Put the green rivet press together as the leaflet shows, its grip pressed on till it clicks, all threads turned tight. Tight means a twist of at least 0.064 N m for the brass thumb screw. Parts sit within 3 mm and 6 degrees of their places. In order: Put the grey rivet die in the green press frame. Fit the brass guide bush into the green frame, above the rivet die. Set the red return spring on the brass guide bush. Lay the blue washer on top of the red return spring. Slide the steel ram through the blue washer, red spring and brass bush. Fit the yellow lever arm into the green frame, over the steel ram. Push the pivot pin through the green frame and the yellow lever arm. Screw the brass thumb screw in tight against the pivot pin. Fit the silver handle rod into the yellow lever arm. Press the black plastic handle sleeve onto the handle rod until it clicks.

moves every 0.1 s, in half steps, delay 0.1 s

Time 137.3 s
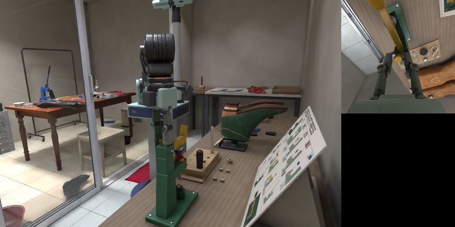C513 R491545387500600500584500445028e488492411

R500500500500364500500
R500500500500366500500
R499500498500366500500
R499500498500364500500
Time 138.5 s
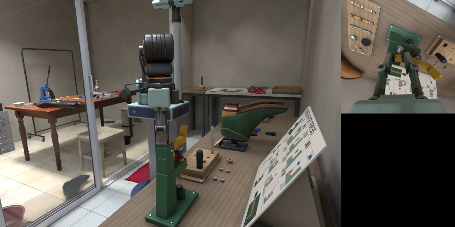C513 R491545387500600500487500599028e488492411

R500500500500366500500
R500500500500364500500
R500500500500364500500
R500500500500364500500
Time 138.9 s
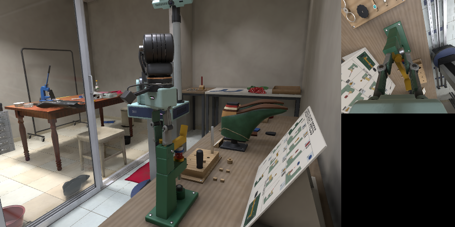C513 R491545387500600500421500561028e488492411

R500500500499388498500
R500500500499430498500
hold
hold
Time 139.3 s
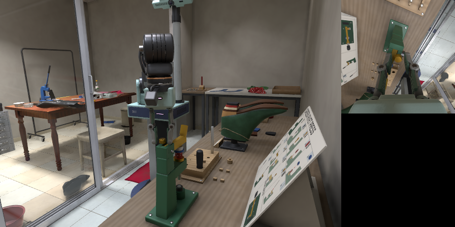C513 R491545387501600500400501507028e488492411

hold
hold
R500500500500500500484
hold
hold
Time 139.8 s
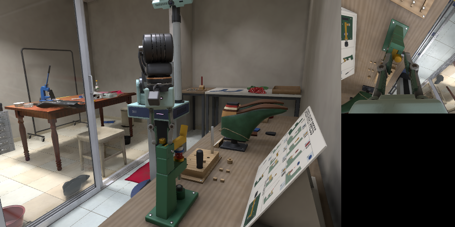C513 R491545387501600500400501505027e488492411

hold
hold
hold
R500500500500508500500
R500500500500544500500
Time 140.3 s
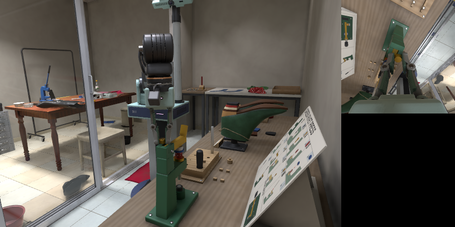C513 R491545387501600500400501506017e488492411

R500500500501586502500
R500500500500618500500
R500500500500630500500
R500500500500634500500
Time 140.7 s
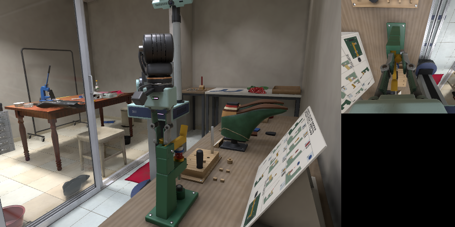C513 R491545387501600500419501559017e488492411

R500500500500636500500
R500500500500636500500
R500500500500636500500
R500500500500636500500
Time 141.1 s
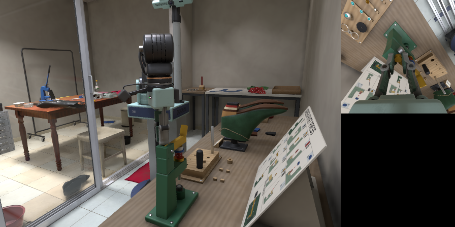C513 R491545387500600499486501599017e488492412

R500500500500636500500
R500500500500634500500
R500500500500634500500
R500500500500634500500
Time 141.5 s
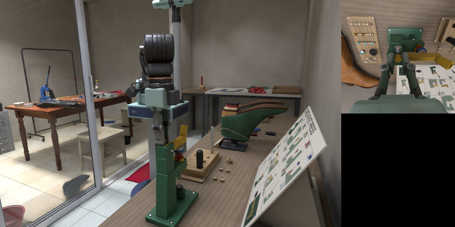C513 R491545387500600499560501580017e488493412

R500500500500636500500
R500500500500636500500
R499500498500636500500
R499500498500636500500
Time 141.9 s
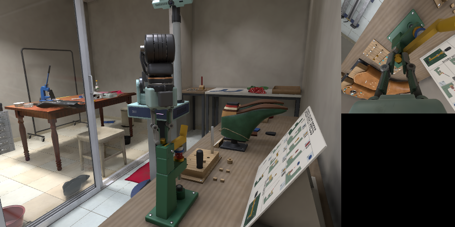C513 R491545387499600500600501504017e489493412

R499500498500636500500
R499500498500636500500
R499500498500634500500
R500500500500634500500
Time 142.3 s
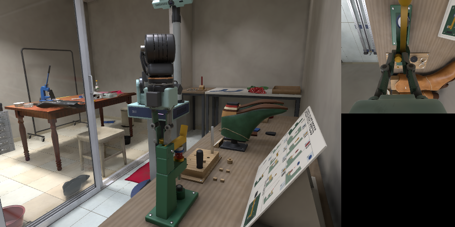C513 R491545387499600501573501432017e489493411

R500500500500636500500
R500500500500636500500
R500500500500636500500
R498500501500634500500
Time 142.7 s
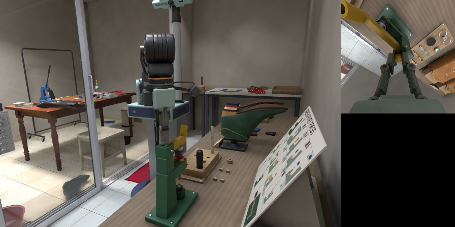C513 R491545387500600501503501400017e488493411

R498500501500636500500
R498500501500636500500
R500500500500636500500
R500500500500634500500
